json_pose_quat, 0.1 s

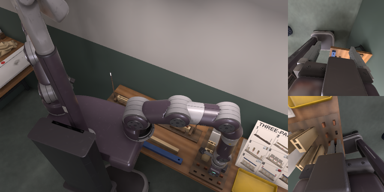R 119 -555 108, 0 -1 -100, -98 18 0, 7. L 270 372 204, -1 -1 -100, 99 -17 -1, 94. Base. Camera -400 -393 1276, 58 22 -78, 34 -94 -2
{"right": {"position": [0.119, -0.555, 0.108], "rotation": [0.001, 0.642, -0.767, 0.004], "gripper": 0.007}, "left": {"position": [0.270, 0.372, 0.204], "rotation": [0.000, -0.764, -0.646, 0.005], "gripper": 0.094}, "base": [0.000, 0.000, 0.000]}

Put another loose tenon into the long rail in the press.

{"right": {"position": [0.138, -0.529, 0.127], "rotation": [-0.003, 0.642, -0.766, 0.001], "gripper": 0.000}, "left": {"position": [0.270, 0.373, 0.204], "rotation": [0.000, -0.764, -0.646, 0.006]}}
